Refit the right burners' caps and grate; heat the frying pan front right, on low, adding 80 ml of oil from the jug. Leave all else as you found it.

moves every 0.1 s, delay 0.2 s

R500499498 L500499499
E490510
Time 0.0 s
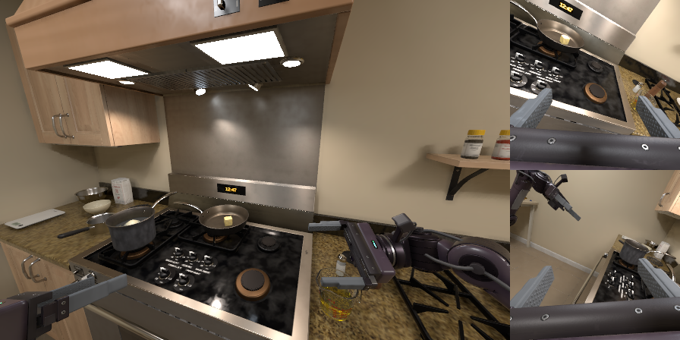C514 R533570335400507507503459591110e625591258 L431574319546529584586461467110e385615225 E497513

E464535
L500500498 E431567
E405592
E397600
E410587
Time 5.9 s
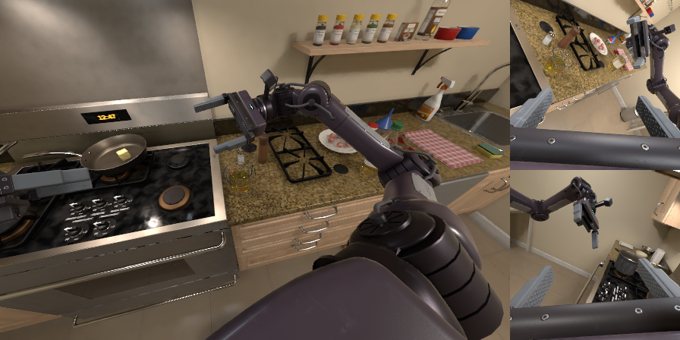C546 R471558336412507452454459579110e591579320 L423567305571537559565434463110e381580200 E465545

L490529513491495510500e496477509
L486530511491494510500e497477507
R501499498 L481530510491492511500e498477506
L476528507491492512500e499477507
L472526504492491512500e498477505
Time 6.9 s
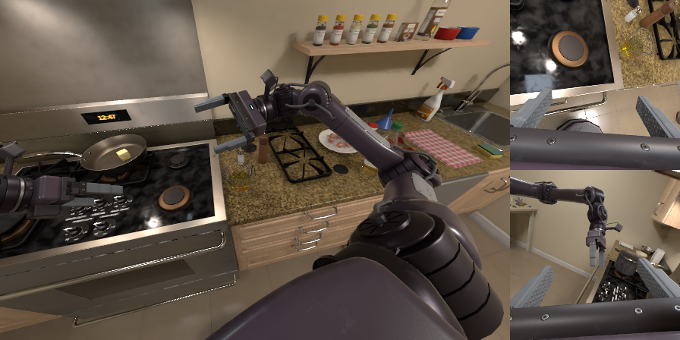C546 R471558336412507452454459579110e591579320 L403597317536577552590457500110e378556206 E465545

L460512491495491510500e502482500
L460509488495491510500e502484499
L462507487496491510500e502487499
L464505487497491509500e502488498
L466504486497492508500e503486500
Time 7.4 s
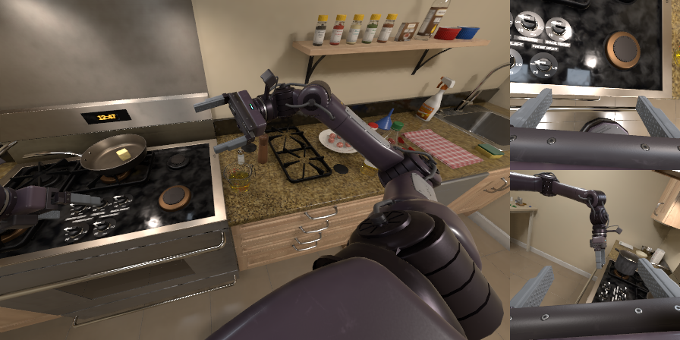C546 R471558336412507452454459579110e591579320 L381605312511587548595477521110e379546204 E465545

L468502486497493507500e503487500
L471500486497493507500e502491500
L475499487498494506500e502492500
L479499489498495505500e502493500
L482499490499496504500e501496501
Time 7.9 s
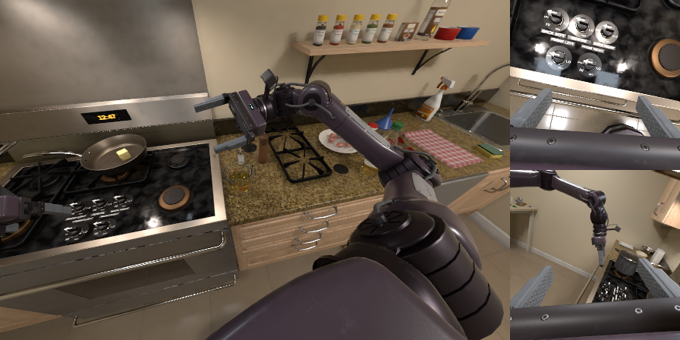C546 R471558336412507452454459579110e591579320 L362607305491590543593492536110e380539201 E465545

L486499492499497503500e501496501
L491499493499498502500e501497502
L495499496e501498503
L498500497500499501500
L501499499
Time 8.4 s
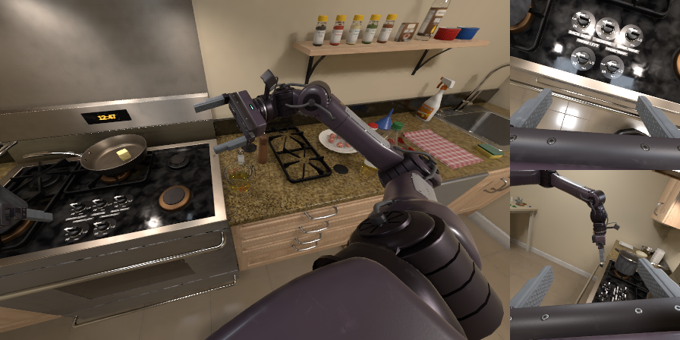C545 R471558336412507452454459579110e591579320 L353607301482590540591499542110e381537200 E465545

hold
hold
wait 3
L501499498
hold
hold
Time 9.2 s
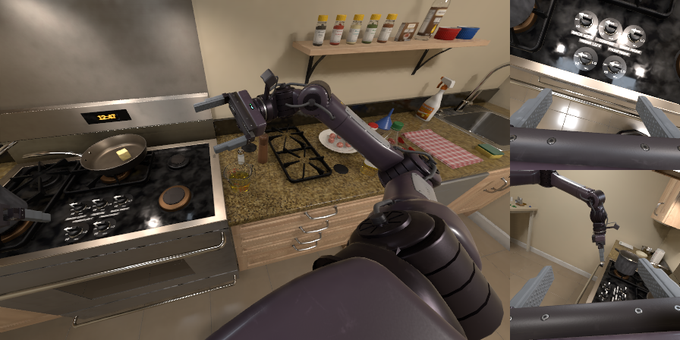C546 R471558336412507452454459579110e591579320 L353607300481590539590500543110e381536200 E465545

hold
R501500498
R499501497498500499500
R496502495496500497500
R493504493495500495500
R490506491493500493500e492498507 L500499498
R487508489490500491500e491497508
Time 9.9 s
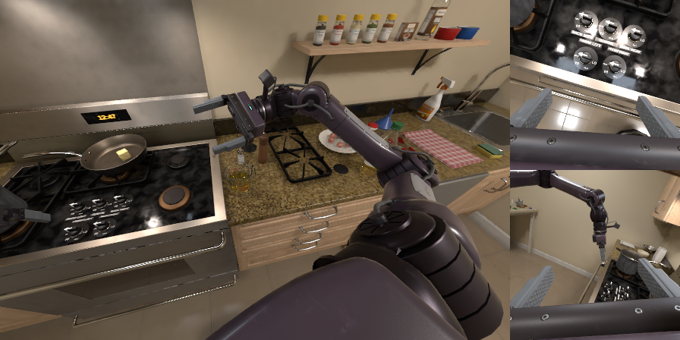C546 R470558335413507452453463580110e590580321 L353607300481590539590500543110e381536200 E465545

R485509487489500489500e487499510
R483511484488500487500e484500512
R481512482487500485500e483497513
R480515480487501482500e482495513 L501499499
R479517478487502481500e480493514
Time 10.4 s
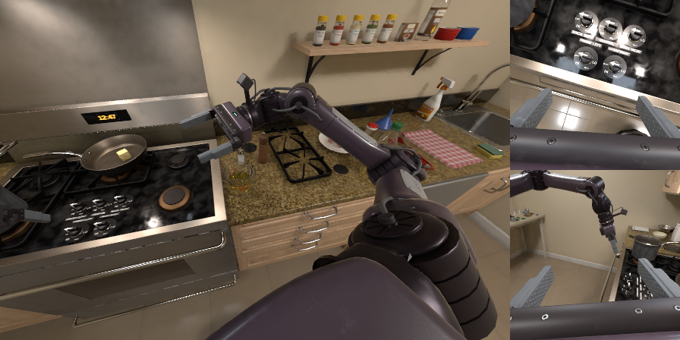C545 R462563330415515450448488584110e585579324 L353607300481590539590500543110e381536200 E465545

R480519476487503479500e479491514
R481521475488504477500e476489515
R483524475489505475500e476486514
R486526476491507474500e475482514
R489528479493510474500e477480512
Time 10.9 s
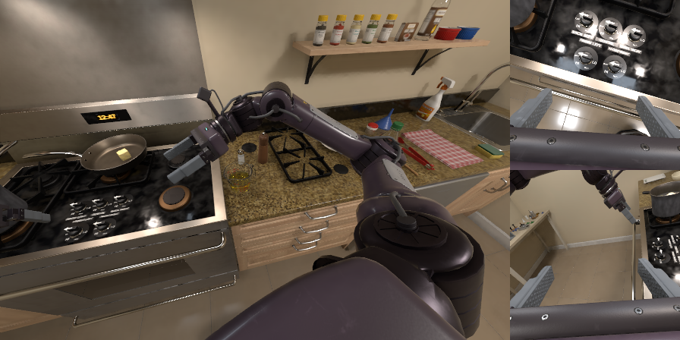C546 R451574318422534447455528585110e575575331 L353607300481590539590500543110e381536200 E465545

R494530484496512474500e478475511
R498532489498514474500e478471510
R502531495500517474500e478471506
R507531501502519476500e480471505
R511529508505520478500e482467503 Le500501504
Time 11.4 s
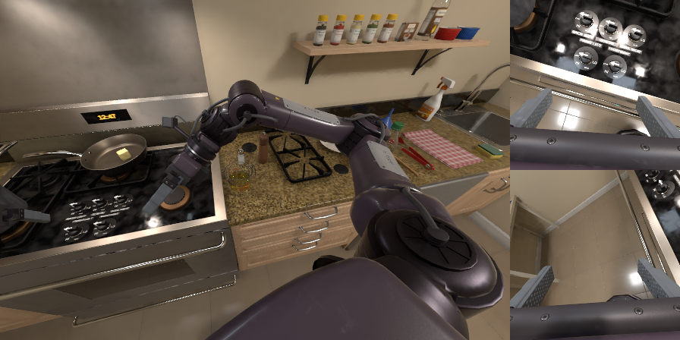C546 R445590308437563456493552585110e563562337 L353607300481590539590500543110e381536200 E465545

R514526515507522480500e484465500
R517522522509523482500e485468498
R519516527510523485500e487467496
R522513530511523488500e489469494
R523509532512522490500e491470493
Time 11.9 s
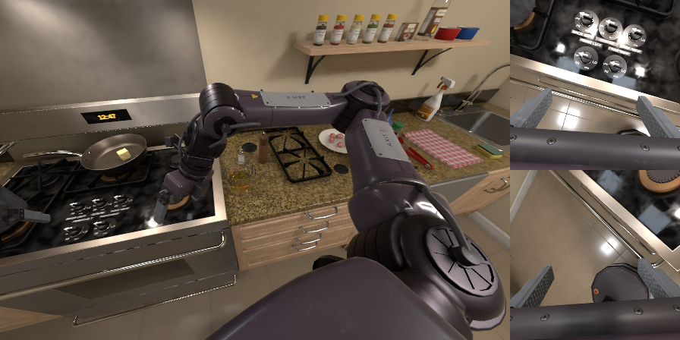C546 R451605314456588485546536581110e555545338 L353607300481590539590500543110e381537199 E465545

R523504532512521492500e491472492
R522500532512520494500e493476492
R521497529511517496500e495479492
R519496526510515498500e496482492
R517494522509512499500e496485493
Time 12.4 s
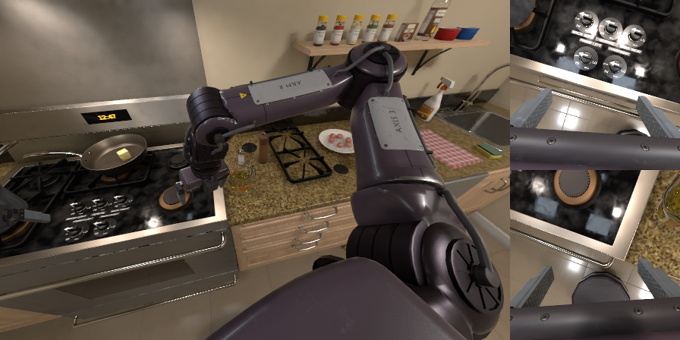C545 R462610332473594520580510559110e551529334 L353607300481590539590500543110e381537200 E465545

R514494517507510499500e496489495
R510495512505507499500e496492496
R507498507503504499500e497496498
Re498498499
hold
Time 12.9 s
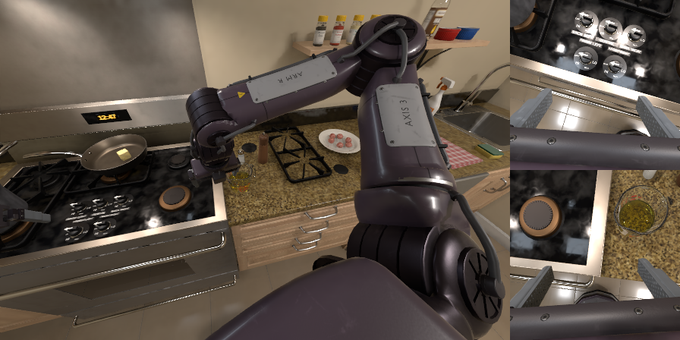C545 R470607344482590539591501541110e551522331 L353607300481590539590500543110e381537200 E465545

hold
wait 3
R502499499
R503499499
hold
hold
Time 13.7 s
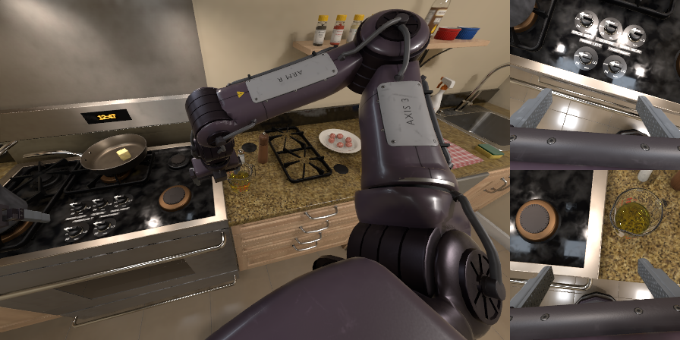C545 R470607344483590540592500540110e551521330 L353607300481590539590500543110e381537200 E465545

R501499499
hold
B502496496
B506489486
B511479475
B516469464
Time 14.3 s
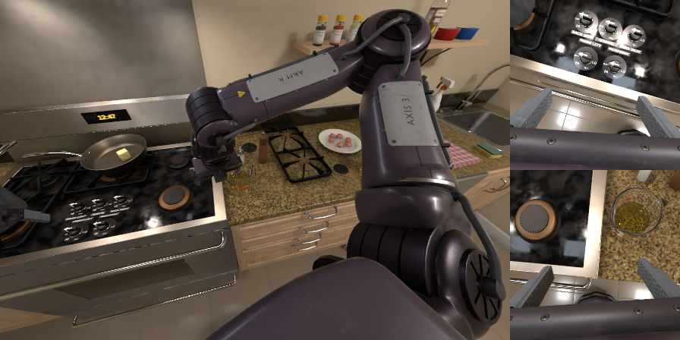C545 R471607344483590540592499540110e551521331 L353607300481590540590500543110e382537200 E465545

B519460454
B522453445
B525448438
B527444434
B527441431
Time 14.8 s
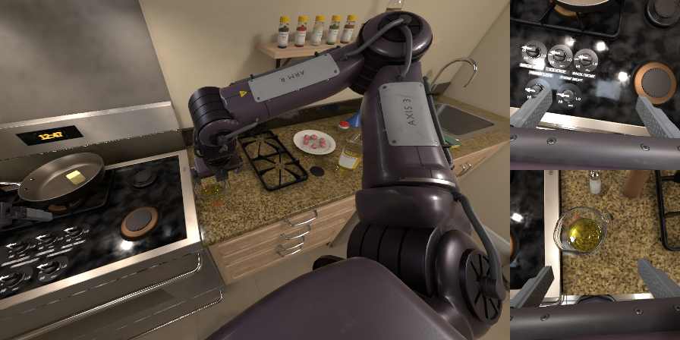C545 R471607345483590540592500540110e553521331 L354607301482590539590500543110e383536201 E465545

B527440430
B527441431
B526443433
B525447438
B522453444
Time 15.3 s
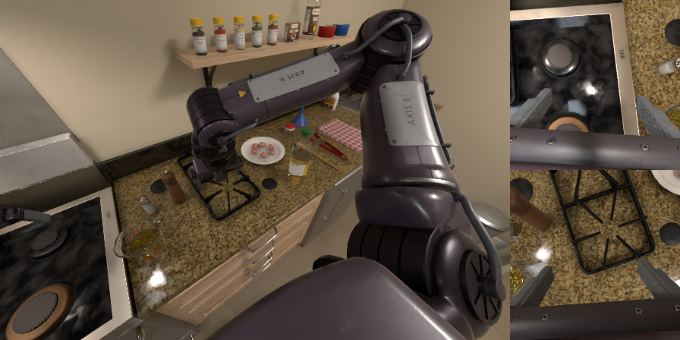C546 R471607344483590540592500540110e552521330 L353607300481590539590500543110e382536199 E465545

B519460453
B516468462
B512477472
B507487483
hold
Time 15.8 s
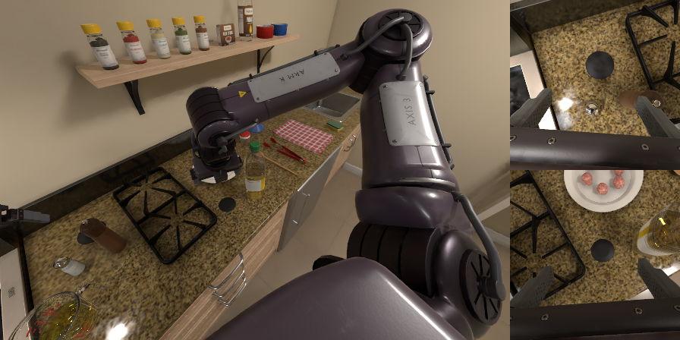C546 R470607343482590539592500540110e550521328 L353606299481590539590500543110e381536197 E465545

hold
hold
hold
hold
hold
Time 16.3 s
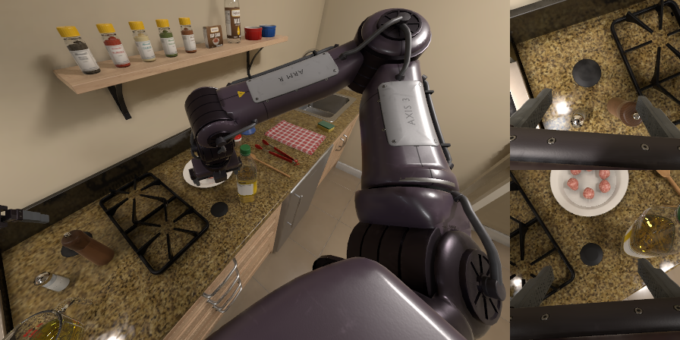C545 R471606344483590540592500540110e551521331 L353607300481590540590500543110e382537200 E465545

hold
hold
hold
hold
E504500
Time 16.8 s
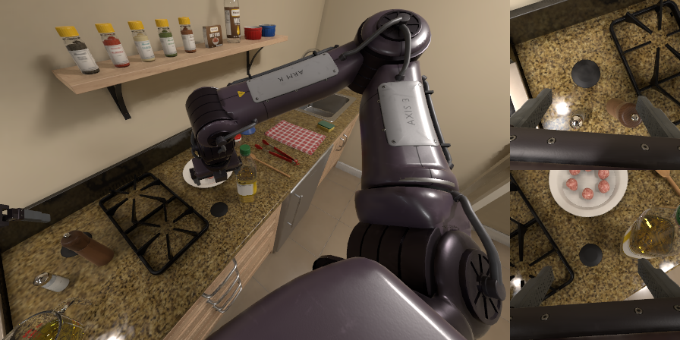C546 R470607344483590540592500540110e551521330 L353607300481590539590500543110e381537199 E465545

E524504
E553508
E579513
E587514
E573512
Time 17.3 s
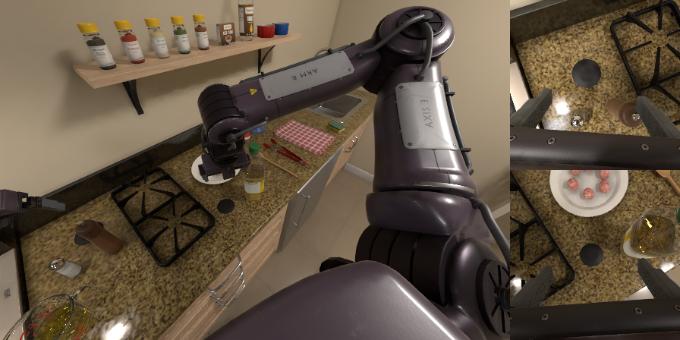C546 R481606346486590541595500532110e560521325 L360607313485590541594500535110e379536210 E470546

hold
hold
hold
hold
hold
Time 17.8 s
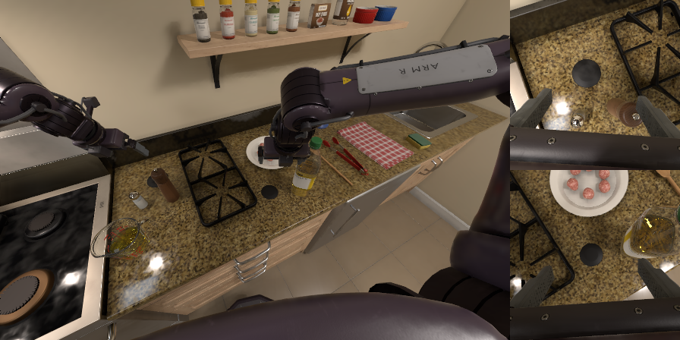C549 R521605347501590543600500499110e588519301 L395605356499590544600500502110e380535252 E490549

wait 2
R501502500500501500486 L501493499
R501506501500502500500 L501485500500501500500
R500511502500505500500 L500474505500505500500
R500515503500507500500 L498470510500510500500
R499521505501509500500 L496479516500514500500
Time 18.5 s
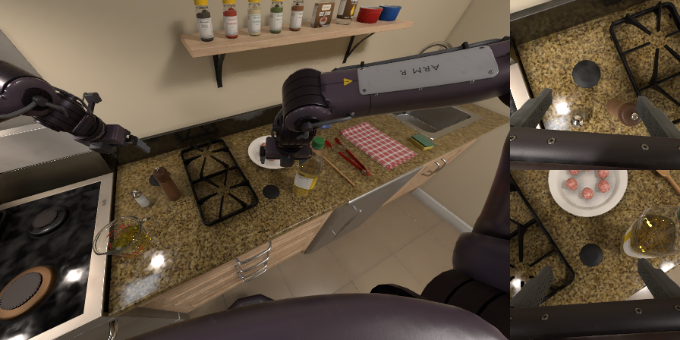C550 R522607347502590543600500496110e588520301 L396602357500590544600500500110e380534253 E490549

R499527506501511500500 L494494520500517500500
R499529507500512500500 L493511522500518500500
R499529507500512501500 L493524522501517500500
R498530507500513501500e477515514 L494537518501513500500
R499530506501513500500 L496546513500509501500
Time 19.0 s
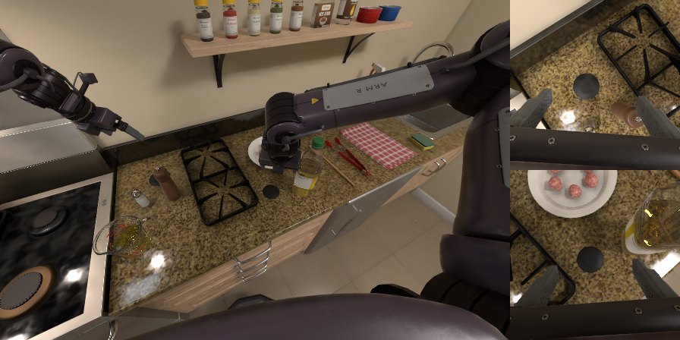C550 R521619351510590542598499478096e579525308 L393596366512590542596500474110e385532261 E490549

R499529505501512500500 L498551508
R499529506500512500500 L499552504501501500500
R499528506500512500500 L499552503
R499527505501512500500 L499552503
R500523505501510500500 L500549503
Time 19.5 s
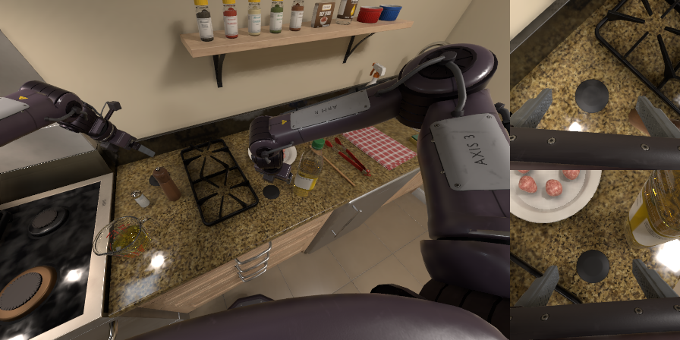C550 R519636355520590539590500455096e567535314 L391622373518590540591500459110e389543270 E490549

R500518504500507500500 L500543502
R500512502500505501500 L501530501
R501507500500503501500 L501517499
L501506499
hold
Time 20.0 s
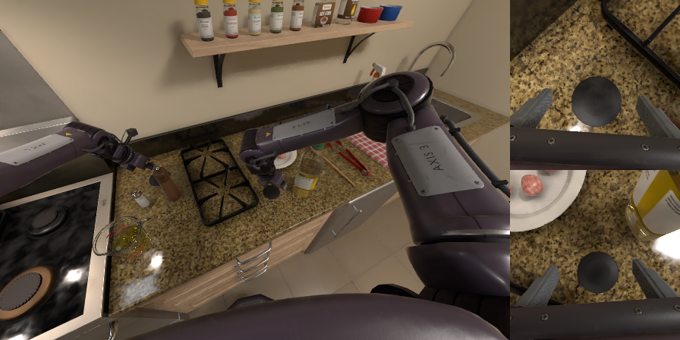C550 R519648357526590535581500441096e560544317 L390647375518590540591500459110e393556276 E490549

L501499498
hold
hold
hold
L503498498
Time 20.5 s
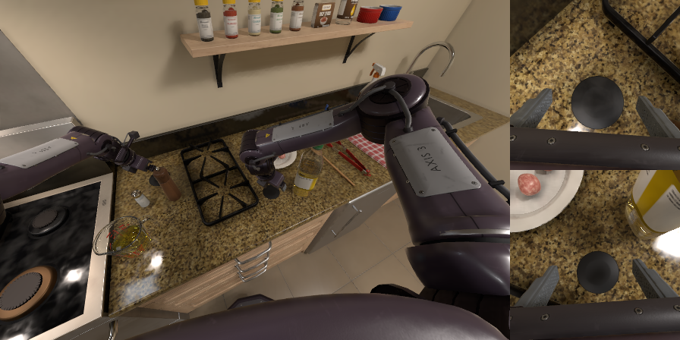C550 R519649358526590535580500440096e559544317 L390649376518590540591500460110e393558276 E490549

R502499500
hold
L502498499
hold
hold
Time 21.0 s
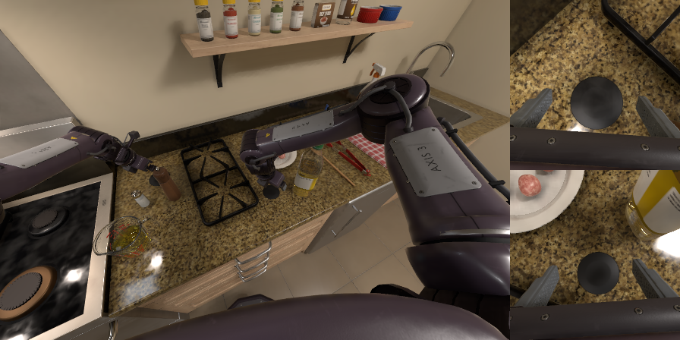C550 R519649358526590535580500440096e559544317 L390649376518590540591500460110e393558276 E490549

R501504498 L502504498
R501510497 L503510498
R502519497e491511502 L505518498
R502524498 L506522499
R502521498 L504520498
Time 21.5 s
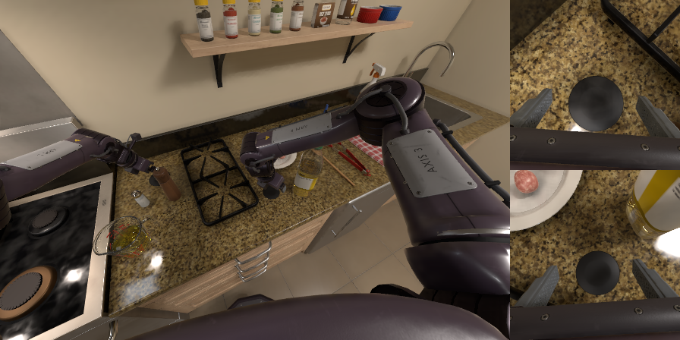C550 R519652358526590535580500440096e559546318 L391652376518590540591500460110e394559277 E490549

R501515498 L502514498
R501509499 L502509498
R501506499 L501505498
R502503499 L501502498
hold
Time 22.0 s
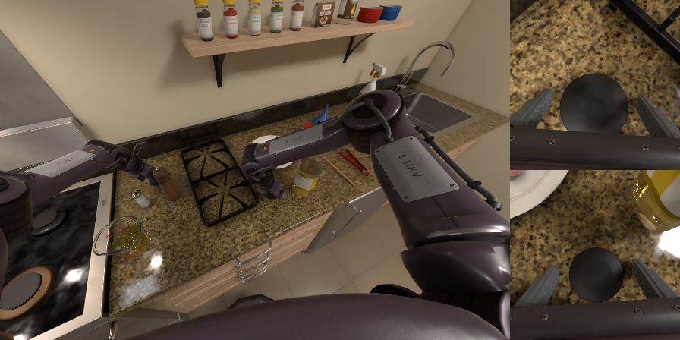C550 R519661357526590535580500440096e556551318 L392661376518590540591500460110e397565279 E490549

R501500499
hold
hold
hold
R501500499500501500497 L501500498500500500497
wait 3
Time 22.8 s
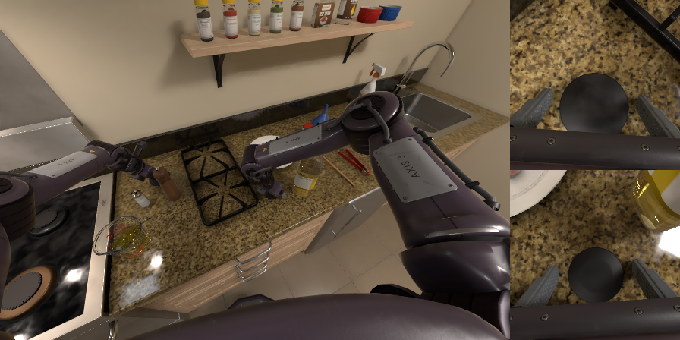C550 R519662357526590535580500440096e556552318 L392661376518590541591500460110e397566279 E490549

R501500499500499500497 L501500498500500500497
hold
R502500499500500500497 L502500498499500500497
hold
R501500499500500500497 L502500498500500500497
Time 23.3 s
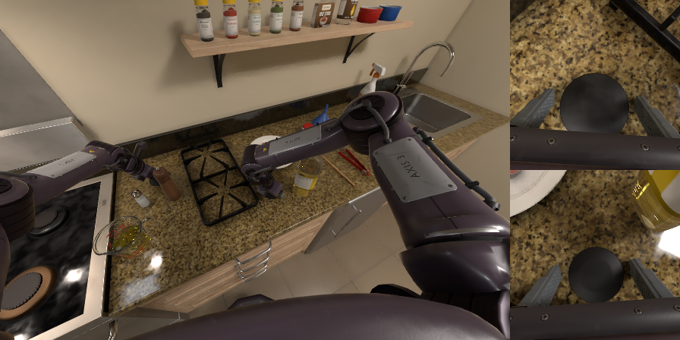C550 R519662357526590535580500440090e556552318 L391661376518590541591500460104e397566279 E490549

hold
R501500499500500500497 L502500498500500500497
hold
R501500500500500500497 L502500498500500500497
hold
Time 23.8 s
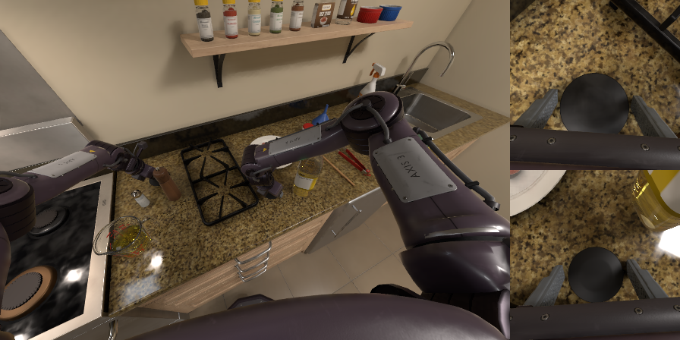C550 R519662357526590535580500440081e556552318 L392661376518590540591500460096e397566279 E490549

R502500499500500500497 L501500498500500500497
hold
R501500499500500500497 L501500498500500500497
hold
R501500500500500500497
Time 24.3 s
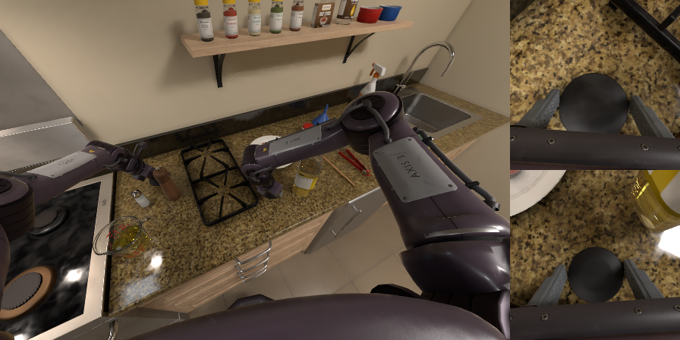C550 R519662357526590535580500440075e556552318 L392661376518590541591500460091e397566279 E490549

hold
hold
R501500499500500500497
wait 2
R501495499 L501495498
R501488499 L501490498
R501479499 L501482499
R502470498 L502476498
R503460497500500500497e508475496 L503467497
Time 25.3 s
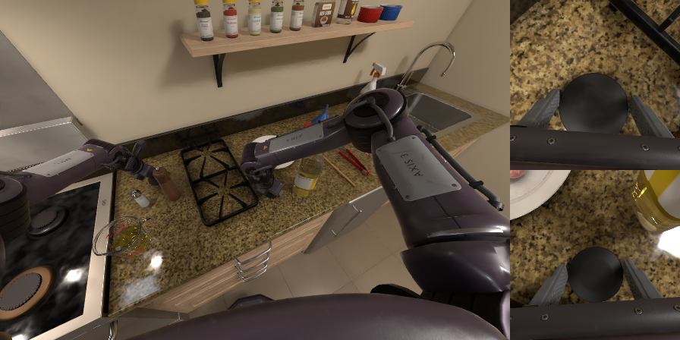C550 R519658357526590535580500440071e557550318 L392659375518590540591500460091e396565278 E490549

R504452496 L502459498
R504448494 L501454499
R504447493500500500497e507467490 L501453498
R503456494500500500497e501465488 L502460498
R502477496500501500497e497480493 L501479498
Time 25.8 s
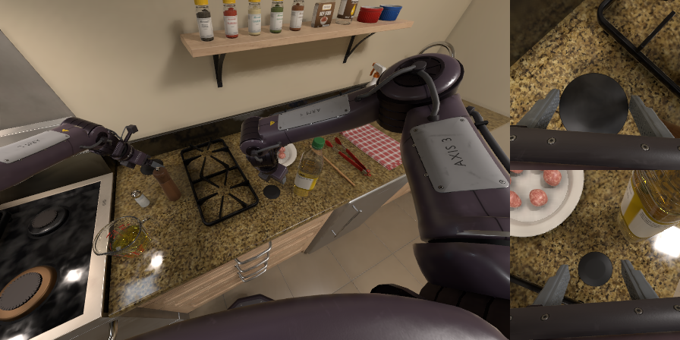C550 R520634355526590535580500440065e563537315 L392640376518590541591500460091e392554275 E490549

R501494498500501500497 L501495499
R502501501500500500497
R502501501500500500497 L502499500
R502500499500500500497
R501499497500500500497
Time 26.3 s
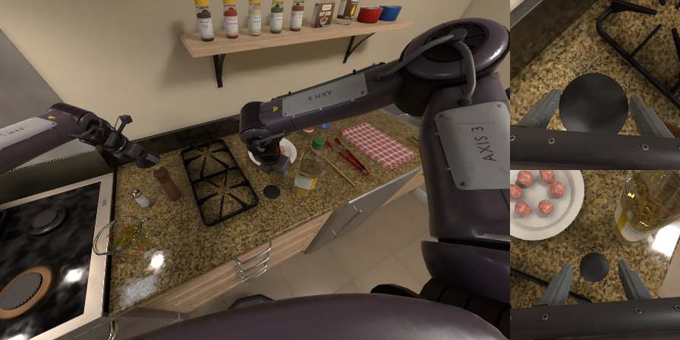C550 R520626355526590535580500440058e564527312 L392633376518590540591500460091e391549274 E490549

R501499497500500500497
R501499498500500500497
R501500499500500500497
R501500499500500500497
R502499499500500500497
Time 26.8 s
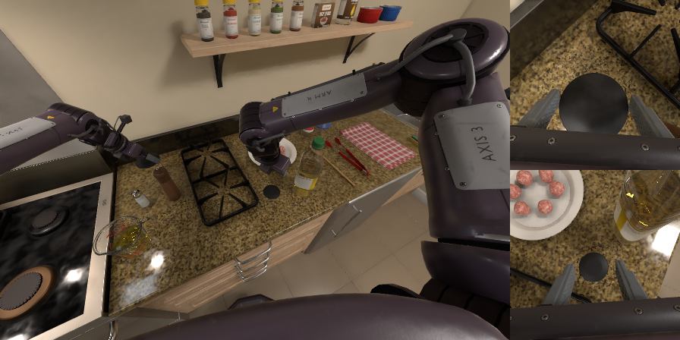C550 R520626354526590535580500440050e564527312 L392632376518590541591500460091e391549274 E490549

R502499499500500500497
R502499499500500500497
R501500498500500500497
R501500499500500500497
R501499499500500501497
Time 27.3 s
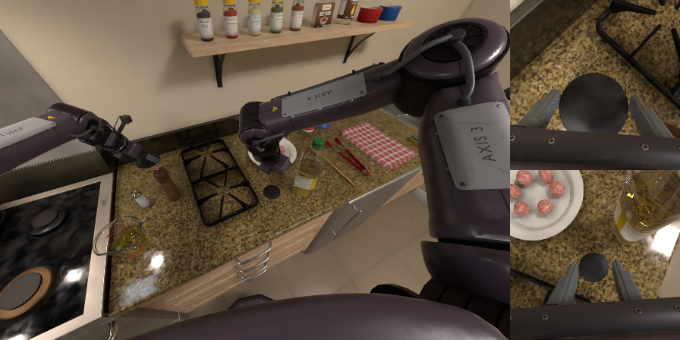C550 R520626354527590535580500440043e563527312 L392632376518590541591500460091e391549273 E490549

R502499499500500501497
R502499499501500500497
R501500498501500500497
R501500498500500500497
R501499499500500500497
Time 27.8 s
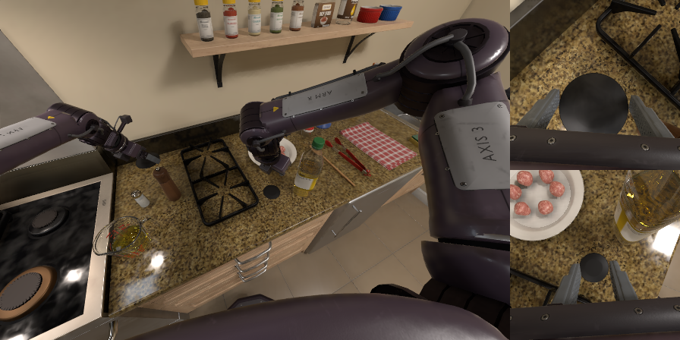C550 R520626354526590536580500440035e564527312 L392632376518590540591500460091e391549273 E490549

R501499499500500500497
R502499499500500500497
R502499499500500500497
R502499499500500500497
R501500499500500500497
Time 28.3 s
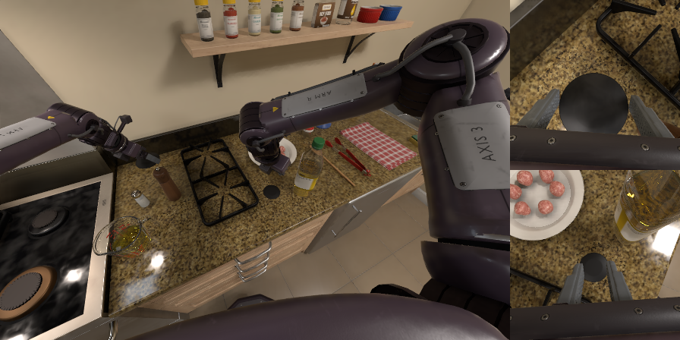C550 R520626354526590535580500440028e564527312 L392632376518590541591500460091e391549273 E490549

R501500498500500500497
R501500498500500500497
R501499499500500500497
R502499499500500501497
R502499499500500501497
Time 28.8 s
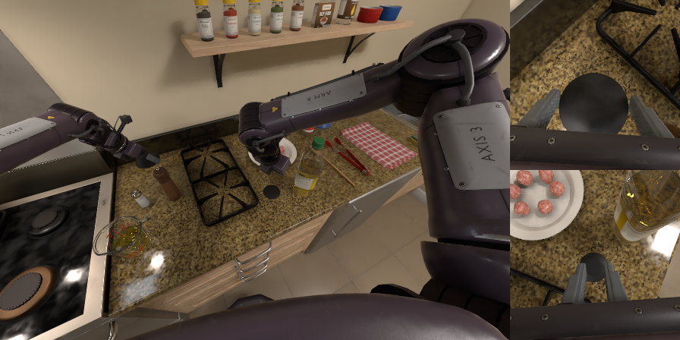C550 R520626354527590535580500440020e563527312 L392632376518590541591500460091e391549273 E490549

R502499499500500500497
R501499499500500500497
R501500498500500500497
R501500498500500500497
R501499499500500500497
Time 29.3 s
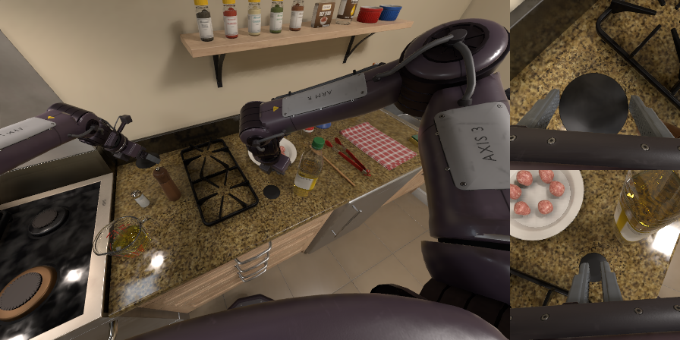C550 R520626354526590535580500440013e564527312 L392632376518590541591500460091e391549273 E490549

R502499499500500500497
hold
R502500499501500500540
R501503499501500500540
R500509500500500500540
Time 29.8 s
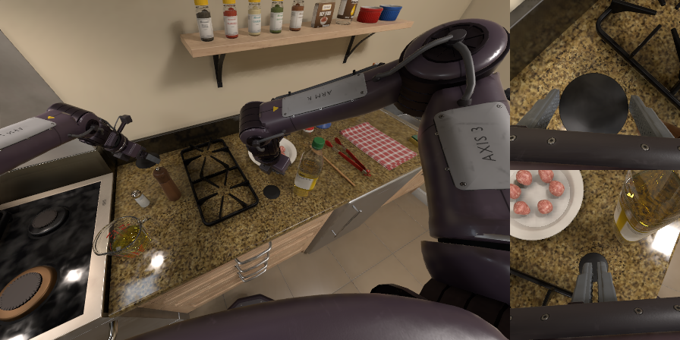C550 R520626354526590535580500440006e564527312 L392632376518590541591500460091e391549273 E490549

R500519502500500500540
R500530503500500501540
R500536503500500501540
R500537504500500500540
R500529502500500500540e488517505
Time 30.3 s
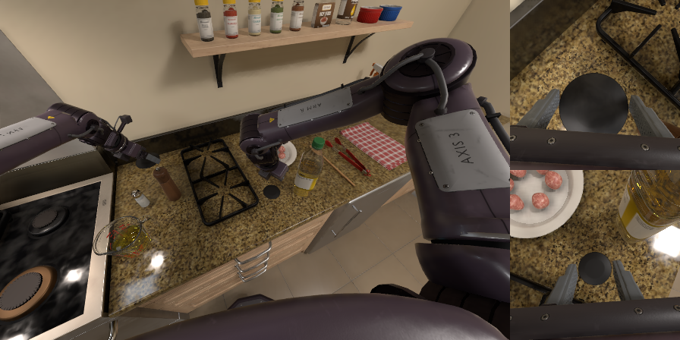C550 R520636356526590535580500440048e562532314 L392632376518590541591500460091e391549274 E490549

R500518500
R500508500
R501502499
hold
hold
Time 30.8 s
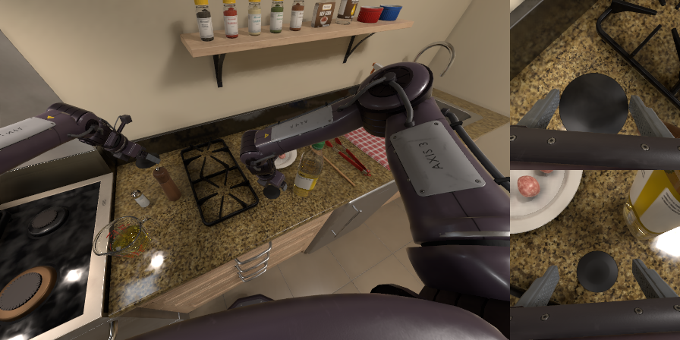C550 R519648357526590535580500440096e557540316 L392632376518590541591500460091e391549273 E490549

R502505499
R502511499
R502520499e499522504
R503526499e501527504
R503523498
